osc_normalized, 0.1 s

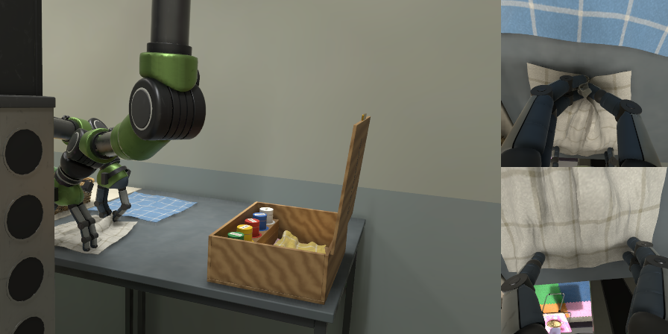R 256 130 817, 1 0 -100, 2 -100 1, 120, tips 0 -70 145, 12 69 147, -12 66 147. L 450 148 816, -1 1 -100, 2 -100 -1, 0, tips 0 7 141, 12 -6 144, -12 -5 145. Base. Camera -559 -633 1200, 92 35 -18, 36 -93 5

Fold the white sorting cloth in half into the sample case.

[-0.003, 0.002, 0.010, 0.000, 0.011, 0.000, -0.92, 0.000, 0.000, 0.000, 0.000, 0.000, 0.000, 0.000, 0.000, 0.000, 0.000, 0.000, 0.000, 0.000, 0.000, 0.000, 1.00, 0.000, 0.000, 0.000, 0.000, 0.000, 0.000, 0.000, 0.000, 0.000, 0.000, 0.000, 0.000]
